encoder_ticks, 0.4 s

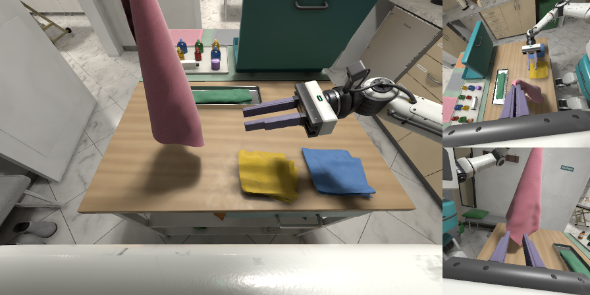R joints 61 62 -71 107 -31 48 -81, 425 -67 1025, -1 97 -24, 100 1 0, 35. L joints 130 46 -82 85 -52 91 -29, 452 140 1306, 25 -54 -80, -97 -18 -19, 3. Torso joints 352. Base. Head 0 55. Camera 142 0 1310, 57 0 -82, 0 -100 0
2744,2758,1244,3267,1696,2597,1130,35,3524,2570,1115,3010,1454,3083,1713,3,352,0,0,2048,2047,2675

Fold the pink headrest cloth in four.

2745,2758,1244,3267,1696,2597,1131,35,3578,2556,1061,3028,1437,3068,1915,6,351,0,0,2048,2047,2675
